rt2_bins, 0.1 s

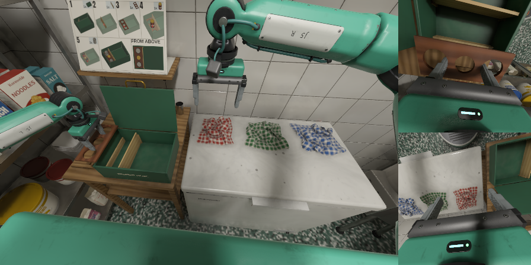R 501 -7 405, 0 0 -100, 0 100 0, 110. L 500 510 150, -1 -1 -100, -100 -1 1, 77. Base. Head 6 49. Camera 133 10 682, 65 6 -75, 10 -100 0

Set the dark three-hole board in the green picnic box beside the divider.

0 128 128 128 128 128 128 0 128 116 127 128 128 128 87 128 128 128 128 128
